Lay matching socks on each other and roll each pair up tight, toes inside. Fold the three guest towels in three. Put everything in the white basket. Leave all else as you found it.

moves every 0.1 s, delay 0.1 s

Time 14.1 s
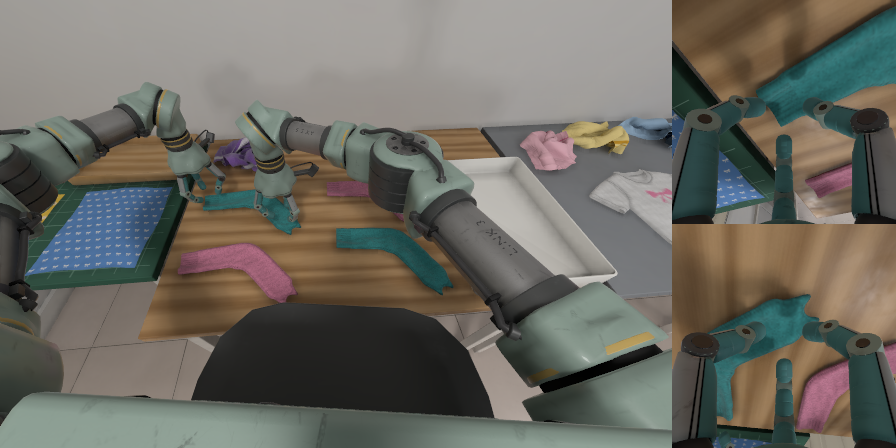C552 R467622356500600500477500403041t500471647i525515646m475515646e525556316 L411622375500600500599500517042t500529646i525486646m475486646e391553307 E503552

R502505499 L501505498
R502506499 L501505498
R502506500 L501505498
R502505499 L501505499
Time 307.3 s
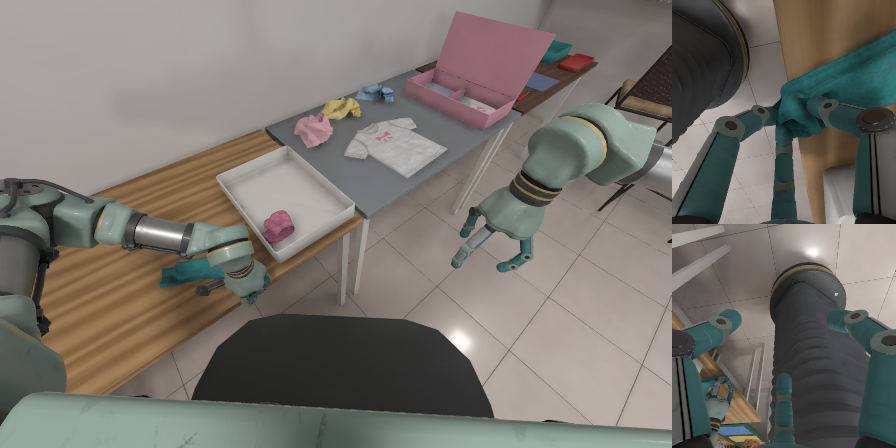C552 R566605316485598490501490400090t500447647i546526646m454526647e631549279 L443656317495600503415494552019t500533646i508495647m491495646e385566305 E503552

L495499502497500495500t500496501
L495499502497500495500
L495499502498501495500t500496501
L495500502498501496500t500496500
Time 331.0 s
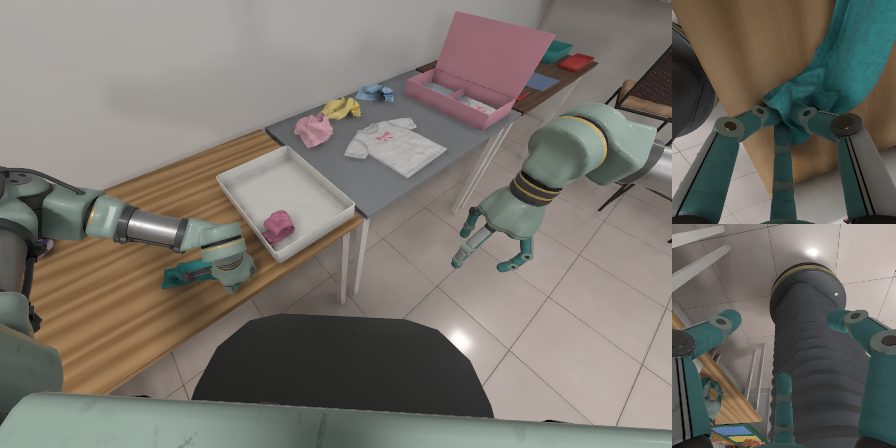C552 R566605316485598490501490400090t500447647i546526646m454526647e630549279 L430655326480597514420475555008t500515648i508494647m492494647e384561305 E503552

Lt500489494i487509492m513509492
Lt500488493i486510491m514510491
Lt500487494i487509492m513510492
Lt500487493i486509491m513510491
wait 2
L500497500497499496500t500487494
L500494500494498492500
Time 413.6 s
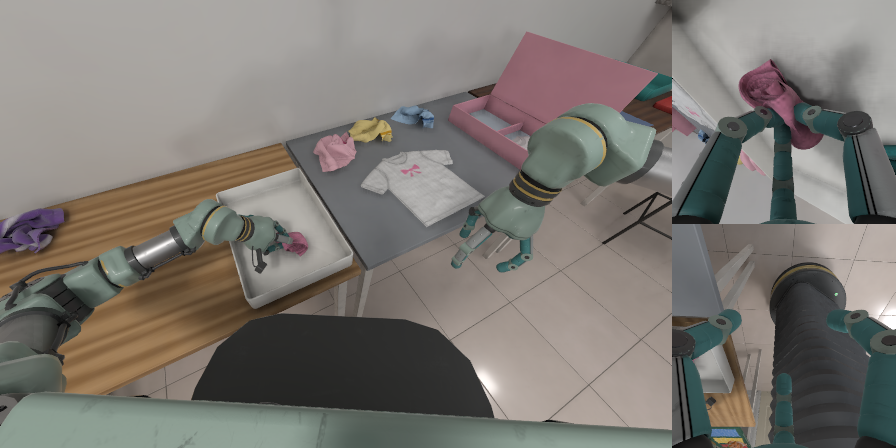C552 R565605315485598490501490400090t500447647i546526646m454526647e630550278 L460648351543583535435556448005t500518646i506497646m495496646e382598284 E503552

L501500498486504519500
L501500497486504519500
L500500497486504519500
L499500496486503519500
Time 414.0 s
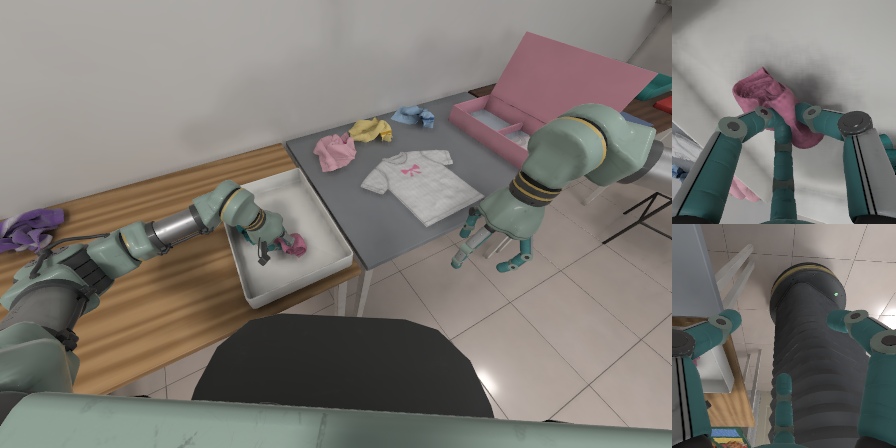C552 R565605315485598490501490400090t500447647i546526646m454526647e630550277 L460649350527594521424534444005t500519646i506497645m495496646e388593295 E503552

L498500495487503519500
L498500494487503520500
L497500493487504519500
L497500493490503516500
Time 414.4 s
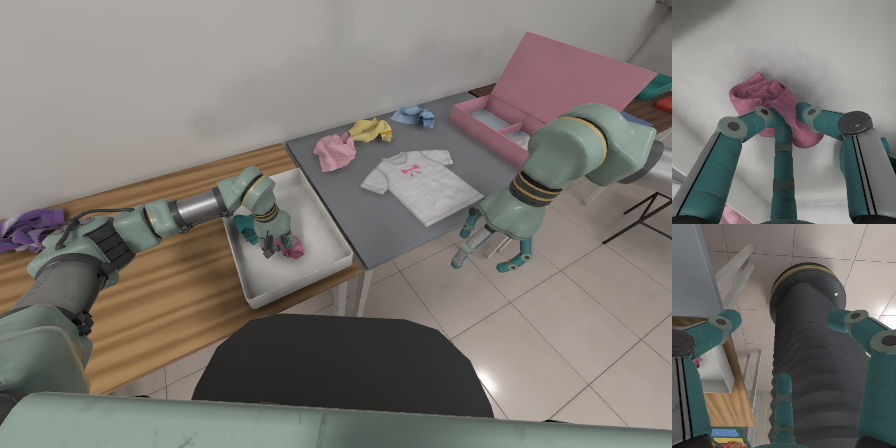C552 R565605315485598490501490400090t500447647i546526646m454526647e630550277 L459650349508599506418510444005t500519647i506497645m495497646e396587305 E503552

L495499491492503512500
L494499490495502509500
L493499488496502507500
L493500488496502506500
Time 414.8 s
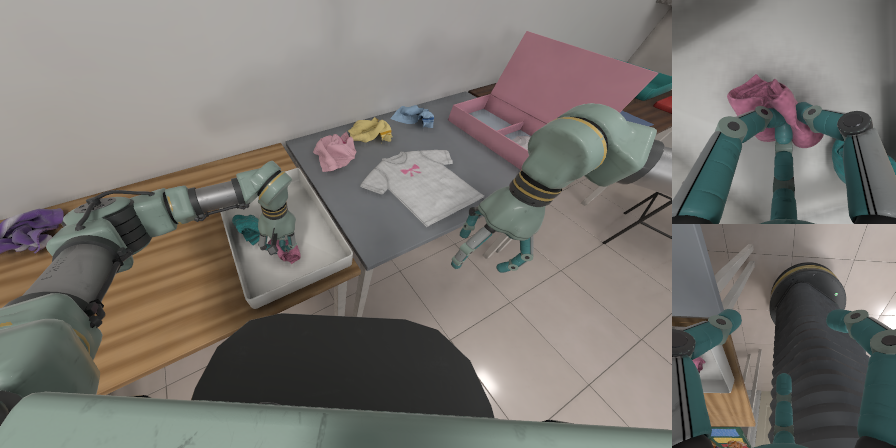C552 R565606314485598490501490400090t500447647i546526646m454526647e630550277 L457650346493600496416492446005t500519647i505498645m495497646e402582311 E503552

L492500487496502506500
L492499487496502506500
L492499486496502506500
L492499486496502506500
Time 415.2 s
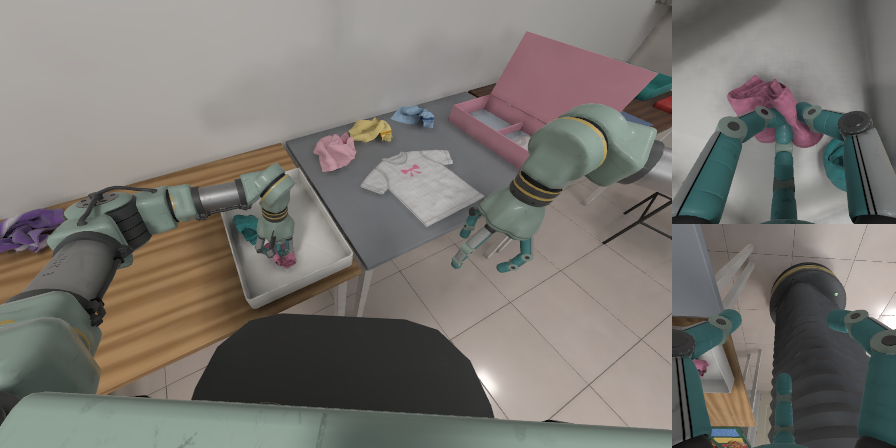C552 R565605314485598490501490400090t500447647i546526646m454526647e630550277 L455650343486599492416484448005t500519647i505498645m495497646e403581312 E503552

L491500486496501506500
L491499487497501506500
L491499488497501506500
L491499488497501505500
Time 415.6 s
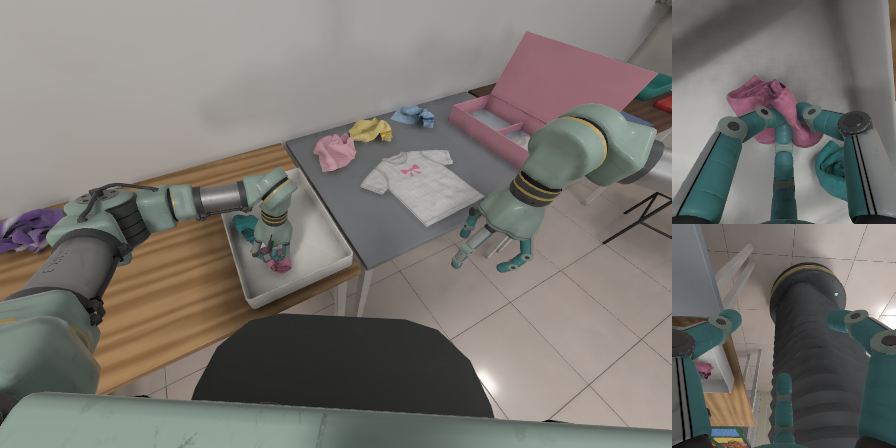C552 R565605314485598490501490400090t500447647i546526646m454526647e630550277 L452650338480597489416477451005t500519647i505498645m495497646e403580312 E503552

L491500488497501504500
L490500488498501504500
L490499489498501504500
L490499490498501504500
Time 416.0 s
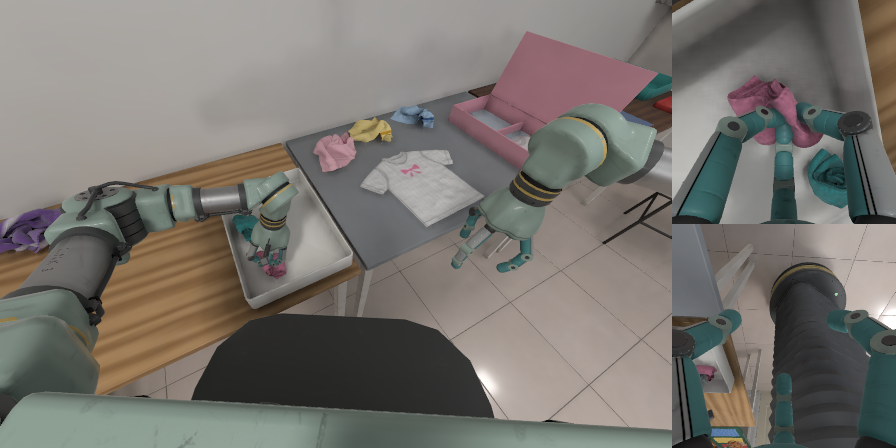C552 R565606314485598490501490400090t500447647i546526646m454526647e630550277 L450650335475596486417472452005t500519647i505498645m495497646e403579313 E503552

L491499490498501503500
L492499492
L494499493499501502500
hold
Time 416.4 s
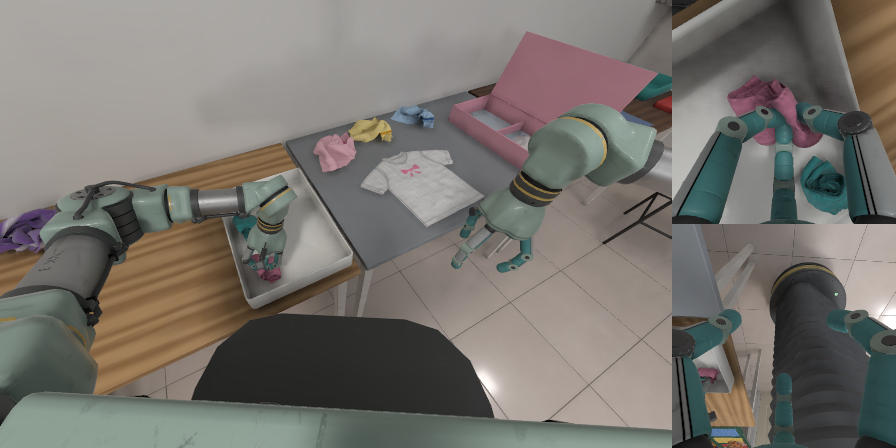C552 R565605314485598490501490400090t500447647i546526646m454526647e630550277 L447650332472595485417468454005t500519647i505498645m495497646e401578312 E503552

L498499497
hold
L499499499
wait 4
Lt500494497i495502498m506503496
Lt500505499i503497502m497498501
hold
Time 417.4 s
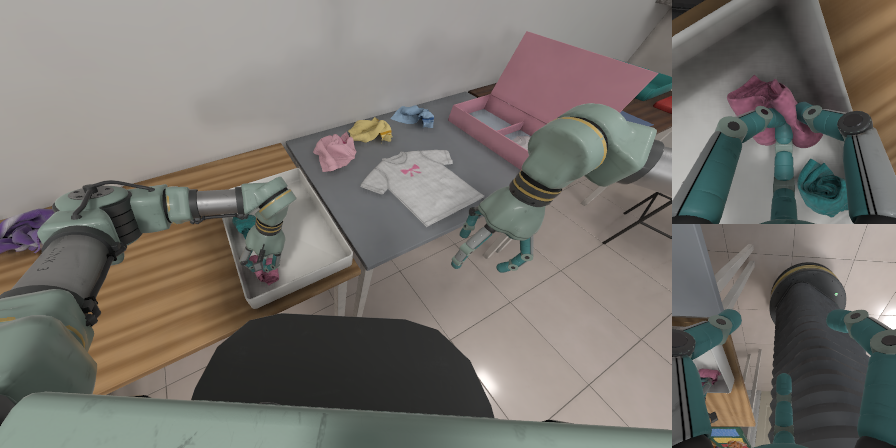C552 R565605314485598490501490400090t500447647i546526646m454526647e630550277 L446650331470594484418466454005t500519647i505498645m495497646e401578312 E503552

Lt500505499
Lt500507500
Lt500508501m499500500
Lt500508501
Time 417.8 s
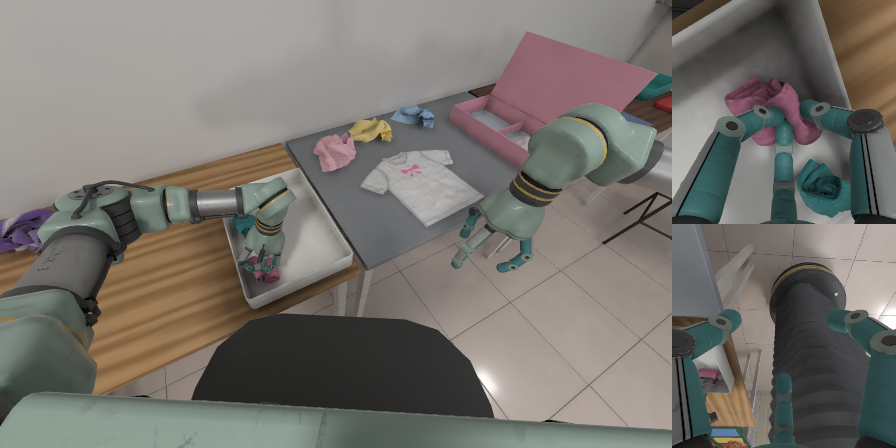C552 R565605314485598490501490400090t500447647i546526646m454526647e630550277 L446650331470594484418466454013t500526646i507496646m492495647e401578312 E503552

hold
hold
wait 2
L499497499
L499494499
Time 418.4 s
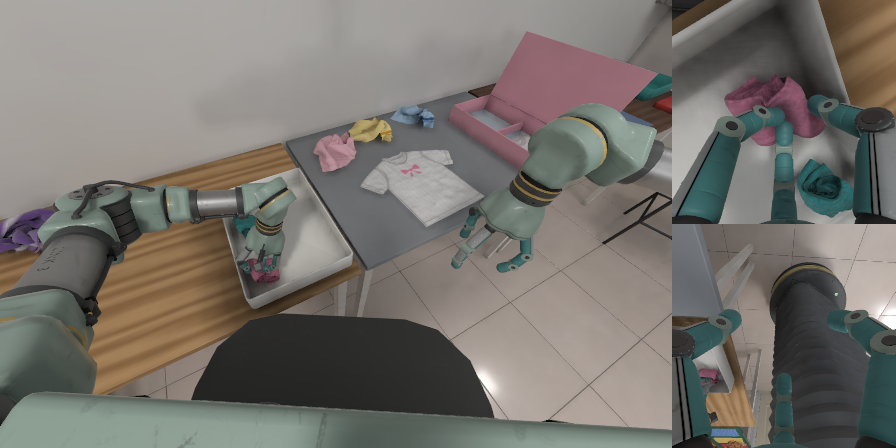C552 R565605314485598490501490400090t500447647i546526646m454526647e630550277 L446650331470594484418466454019t500534647i507496646m492495646e401578312 E503552

L500491499
L500488499
L500485499
L499483499
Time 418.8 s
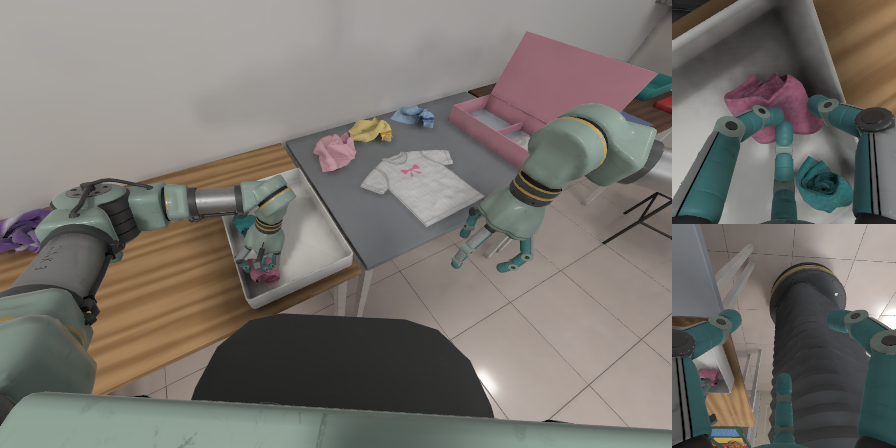C552 R565605314485598490501490400090t500447647i546526646m454526647e630550277 L446648331470594484418466455019t500534647i508495646m492495646e401577313 E503552

L499482499
L499484499500500499500
hold
hold
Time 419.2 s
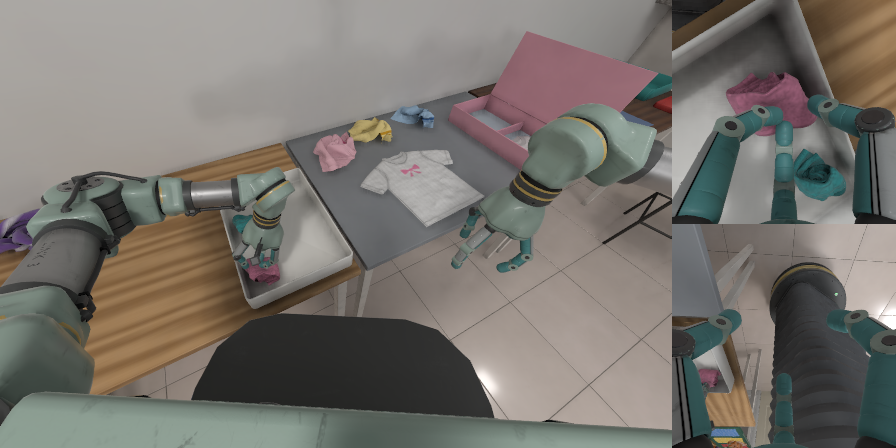C552 R565605314485598490501490400090t500447647i546526646m454526647e630550277 L446643331470594484417467455020t500534647i508495647m492495646e400573313 E503552

hold
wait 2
L499498499
L500495499501501499500
L499491499
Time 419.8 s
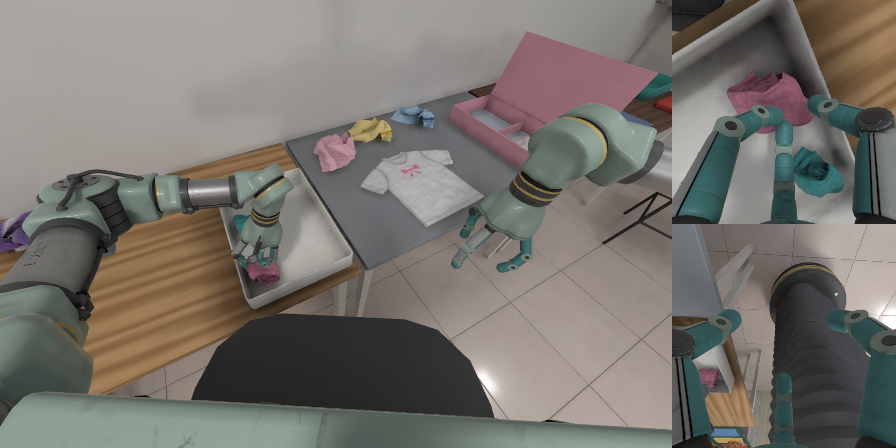C552 R565605314485598490501490400090t500447647i546526646m454526647e630550277 L446642331471594484417467455020t500534647i508495647m492495646e400573313 E503552

L499486499501502498500
L499484499501502498500
L499482499501502498500
L499482500501502498500
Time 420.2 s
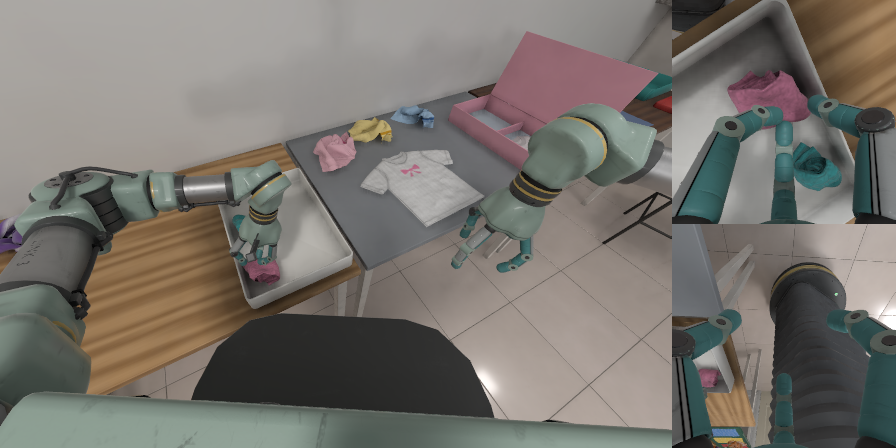C552 R565605314485598490501490400090t500447647i546526646m454526647e630550277 L446639331472595486416469456020t500534647i508495647m492495646e398571313 E503552

L499482500501502498500
L499482501501502498500
L498482500501502498500
L498482501501502498500
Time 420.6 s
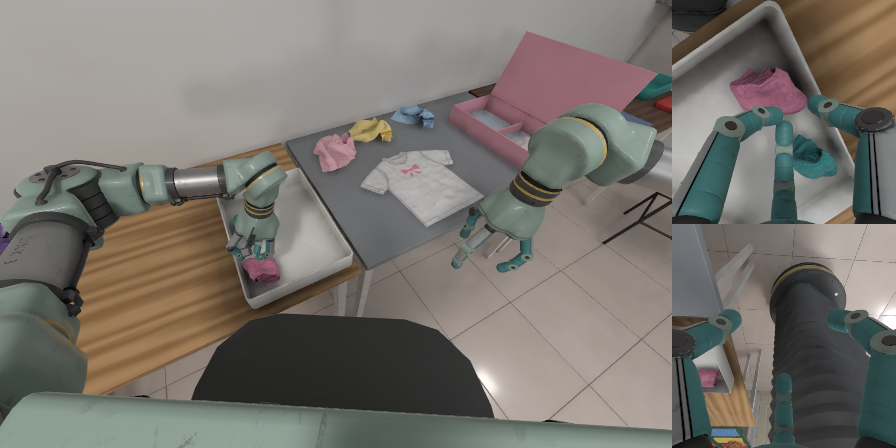C552 R565605314485598490501490400090t500447647i546526646m454526647e630550277 L446634332474596487414471457020t500534647i508495647m492495646e397568313 E503552

L498484500501502498500
L499487500
L499489500500501498500
L499492500500501499500
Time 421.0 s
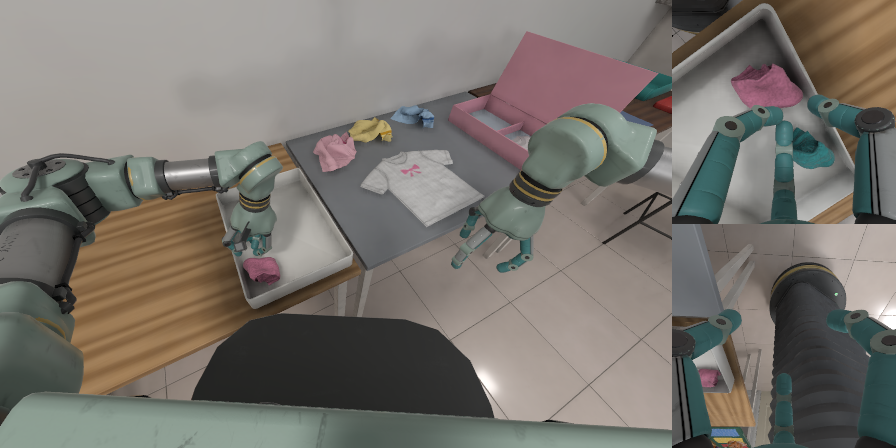C552 R565605314485598490501490400090t500447647i546526646m454526647e630550277 L446629332476596489413473459020t500534647i508495647m492495646e395565312 E503552

hold
hold
hold
hold
B498504499
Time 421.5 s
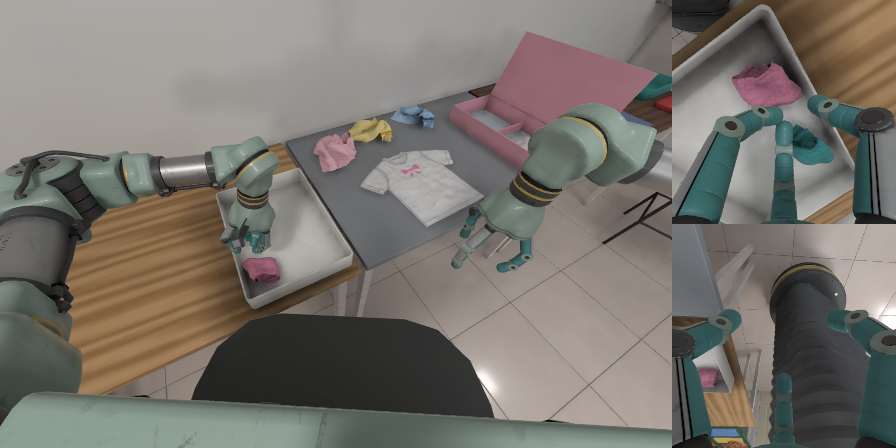C552 R565605314485598490501490400090t500447647i546526646m454526647e630550277 L446627332476597489412474459020t500534647i508495647m492495646e395564312 E503552

B495510498
B490518496
B486525495
B482533493
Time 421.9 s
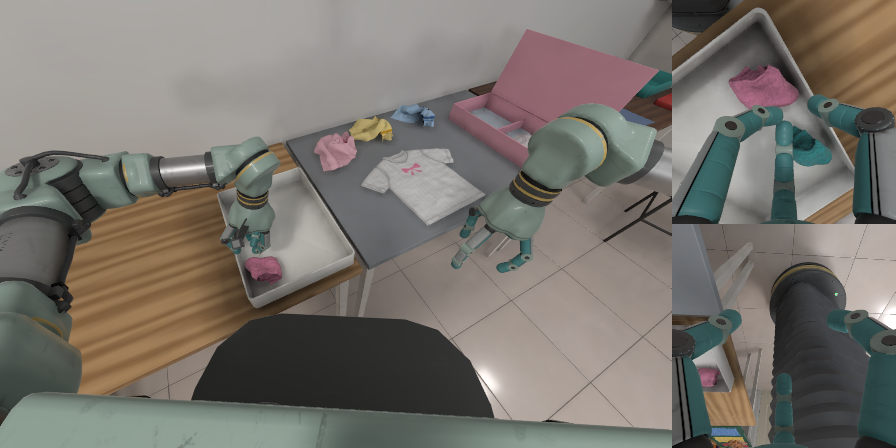C552 R564606314485598490501490400090t500447647i546526646m454526647e627550276 L444627332476596489413473460020t500534647i508495647m492495646e392564311 E503552

B479540492
B476546491
B473551490
B471556488
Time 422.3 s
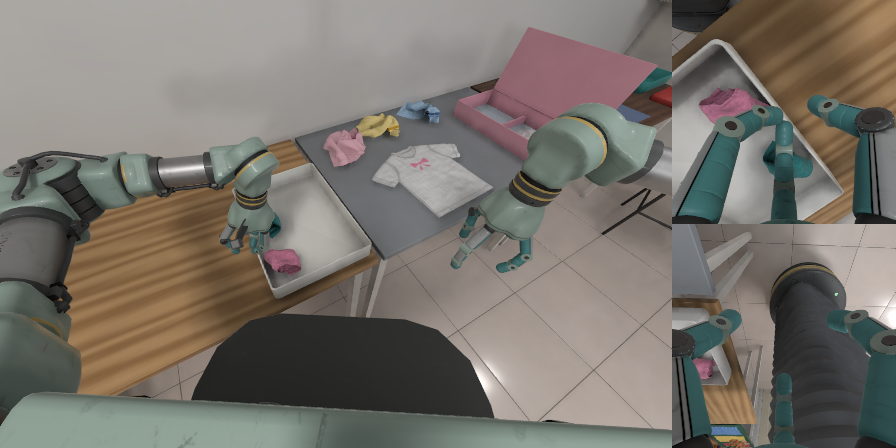C553 R565608311485598491499490400090t500447647i546526646m454526647e629553273 L445630331476597489412474461020t500534647i508495647m492495646e394567311 E503552

B469560487
B467564487
B465566487
B464568486
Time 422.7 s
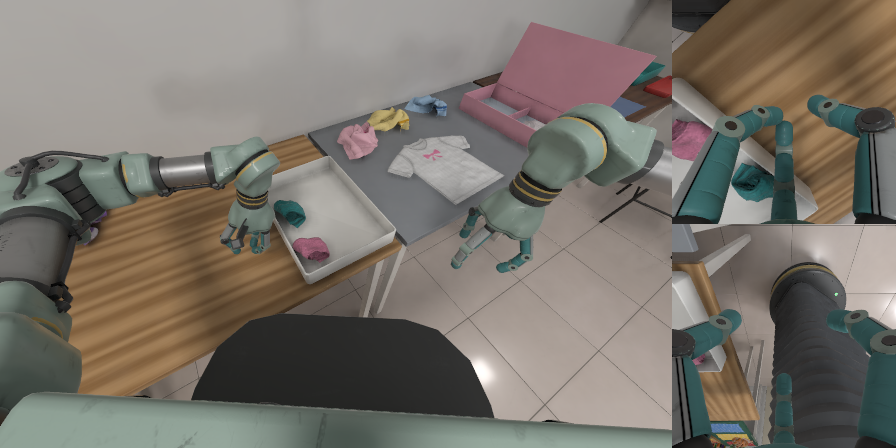C552 R567610309485598490500490400090t500447647i546526646m454526647e631554271 L447632328476596489412474460020t500534647i508495647m492495646e396568308 E503552

B464568486
B465568486
B466567486
B466565486
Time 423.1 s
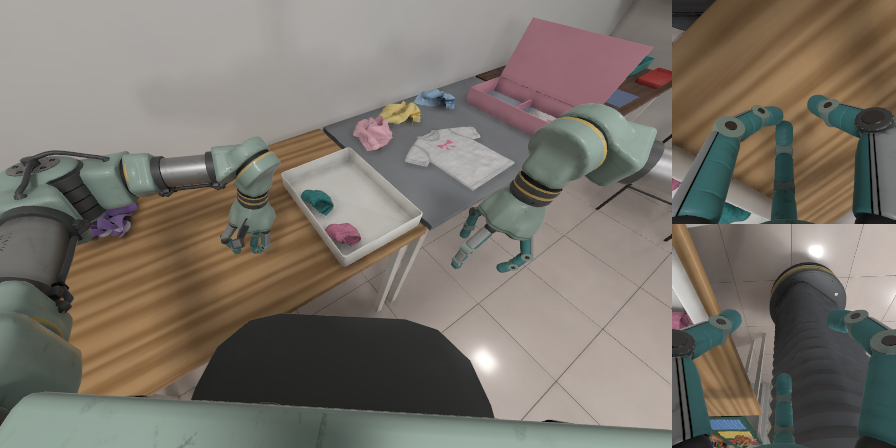C550 R566604318485598490501490400090t500447647i546526646m454526647e631548281 L447626336476597489412474459020t500534647i508495647m492495646e396562316 E503552

B467562487
B469558488
B472554489
B475549490
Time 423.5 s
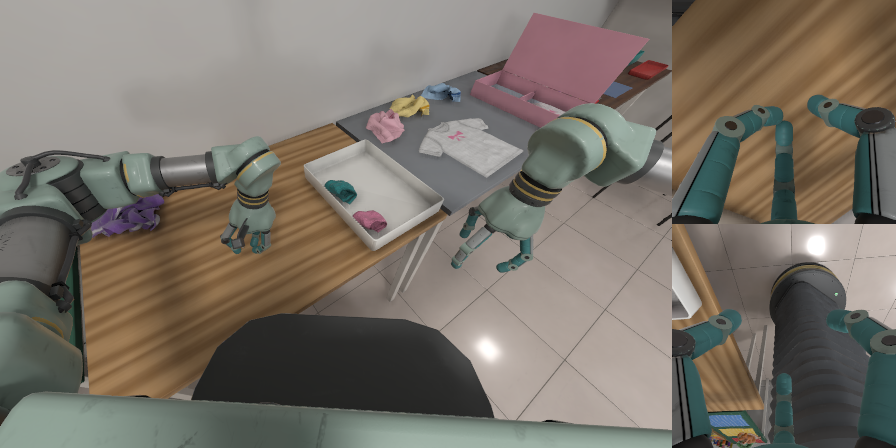C551 R570607313485598491499490400090t500447647i546526646m454526647e634552274 L450630333476597489412474461020t500534647i508495647m492495646e399566314 E503552

B478543492
B481536493
B484529494
B488521495
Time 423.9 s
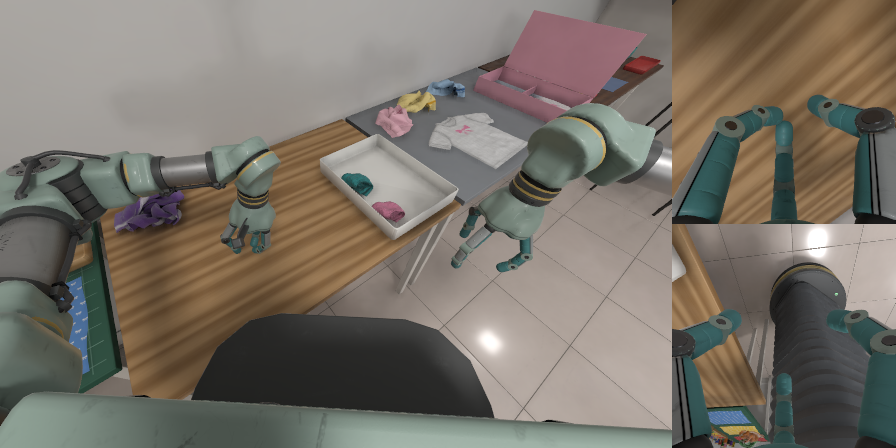C552 R573604316486598490500490400090t500447647i546526646m454526647e638548278 L454626334477597489412474460020t500534647i508495647m492495646e404562314 E503552

B493514497
hold
hold
hold
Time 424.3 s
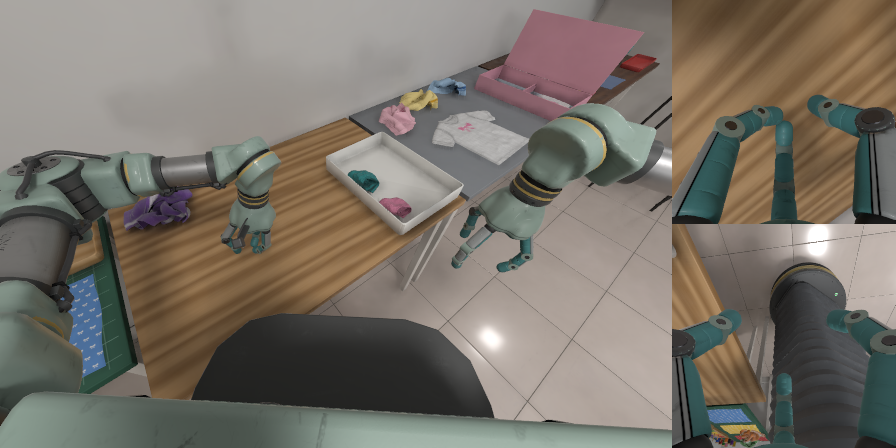C551 R570606319486598490501491400090t500447647i546526646m454526647e635550282 L450628337477597489412474459020t500534647i508495647m492495646e400564317 E503552

hold
hold
hold
hold
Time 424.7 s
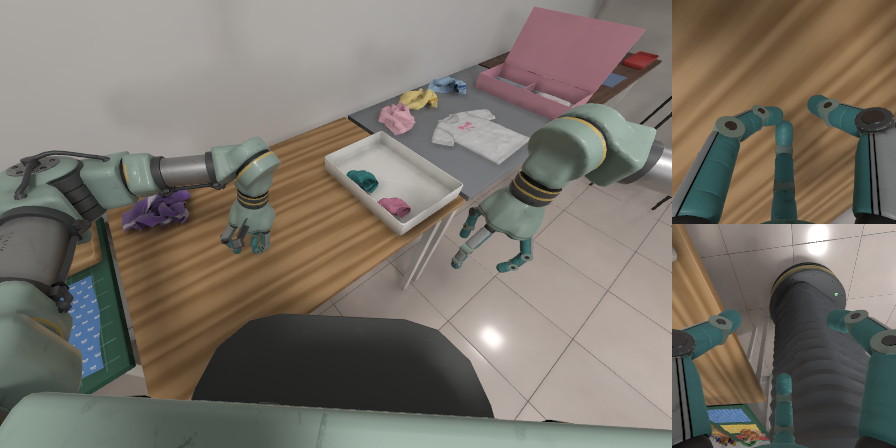C553 R568607310485598490499490400090t500447647i546526646m454526647e632551272 L448629330476596489412474461020t500534647i508495647m492495646e397565311 E503552

hold
hold
hold
hold
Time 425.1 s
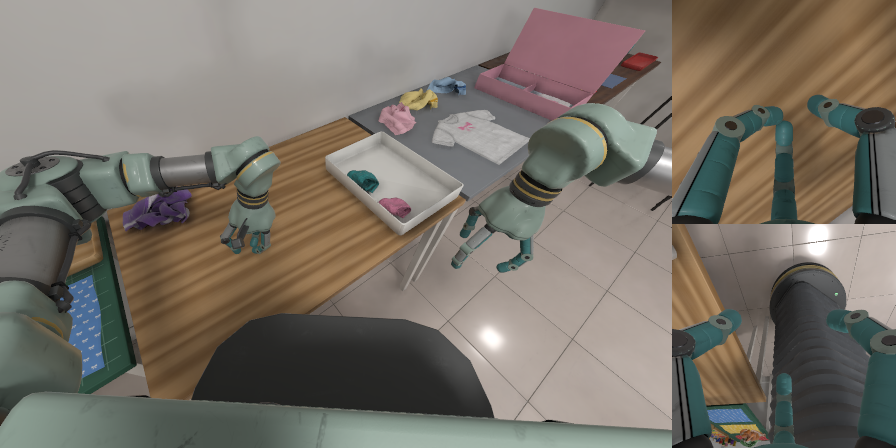C551 R570606319485598490501490400090t500447647i546526646m454526647e634550282 L450628336476597489413474459020t500534647i508495647m492495646e399564316 E503552

hold
E502500
E517494
E545484
E579471
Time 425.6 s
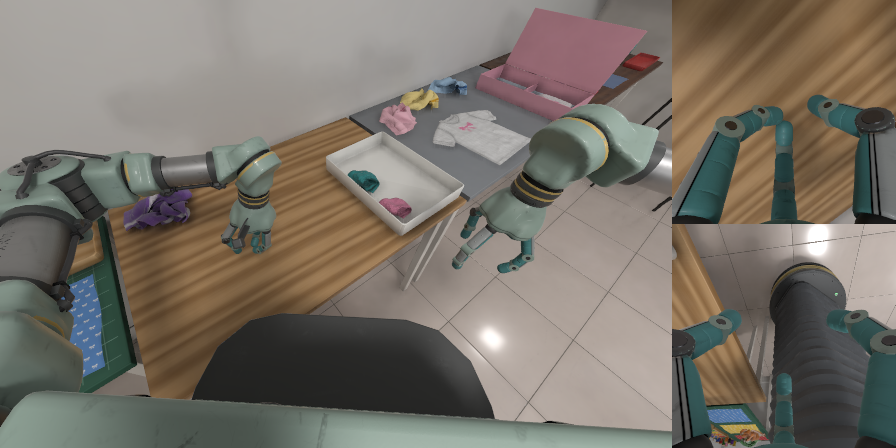C551 R570606318485598490501490400090t500447647i546526646m454526647e634550281 L450628336476597489412474459020t500534647i508495647m492495646e399564316 E503551

E605461
E613458
E599464
E567476
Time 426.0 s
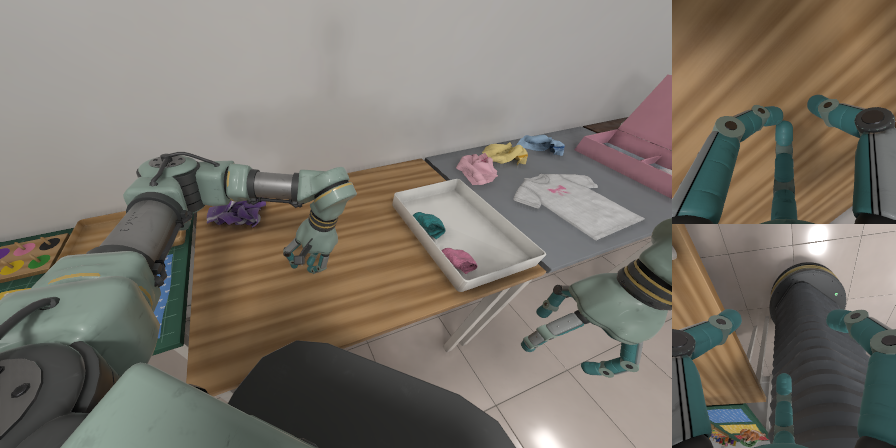C545 R584608289483598495470490405090t500447647i546526646m454526647e634553234 L475630343474597497404474488020t500534647i508495647m492495646e421567339 E524544

hold
hold
hold
hold
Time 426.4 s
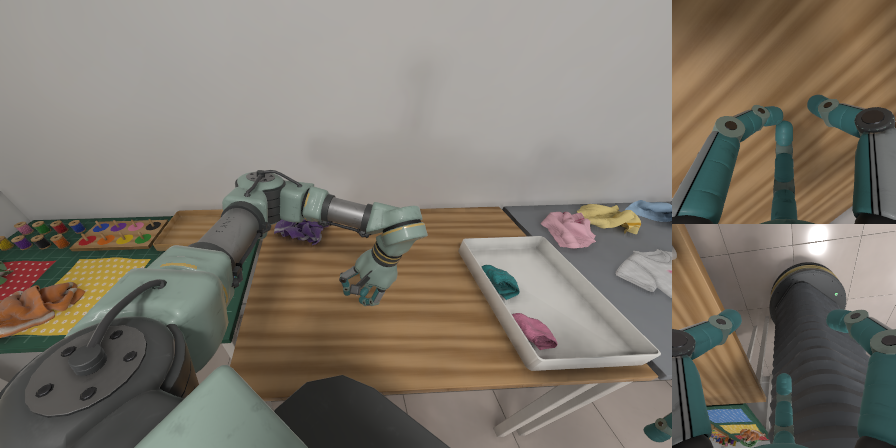C540 R602610260482598500444490417090t500447647i546526646m454526647e634555193 L514632343474597504405474516020t500534647i508495647m492495646e460569355 E537539

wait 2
L494498503500502500500
L489498506501505501500
L482497511501508502500
L476497515502510503500
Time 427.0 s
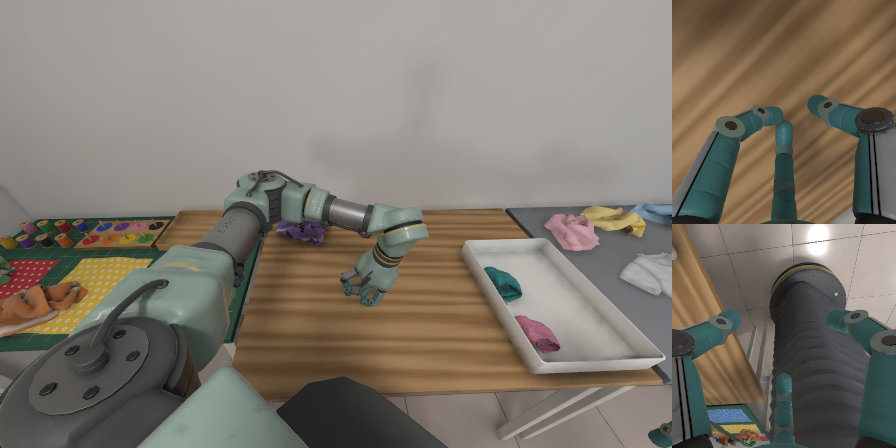C540 R603611259482598500444490418090t500447647i546526646m454526647e634555192 L514632343474596505405474518020t500534647i508495647m492495646e460568355 E537539

L471496519502512503500
L468496522503514504500
L466496523503516504500
L466496524503516504500
